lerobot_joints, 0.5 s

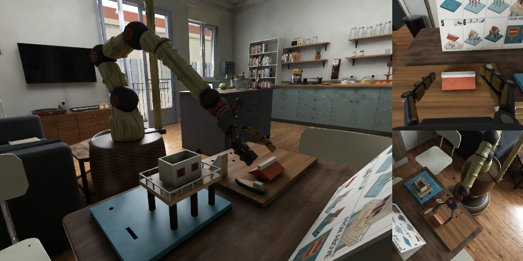R joints -28 -27 89 72 68 -18 126, 646 237 829, 81 10 -58, 13 -99 0, 116. Torso joints 50. Camera 1006 -272 1062, -79 56 -25, 58 81 -3
{"j1.pos": -28.0, "j2.pos": -27.2, "j3.pos": 89.2, "j4.pos": 72.0, "j5.pos": 67.7, "j6.pos": -18.2, "j7.pos": 125.5, "grip.pos": 88, "t1.pos": 50.3}

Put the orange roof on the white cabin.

{"j1.pos": -27.2, "j2.pos": -20.8, "j3.pos": 89.2, "j4.pos": 69.1, "j5.pos": 55.8, "j6.pos": -19.6, "j7.pos": 137.5, "grip.pos": 71, "t1.pos": 50.1}
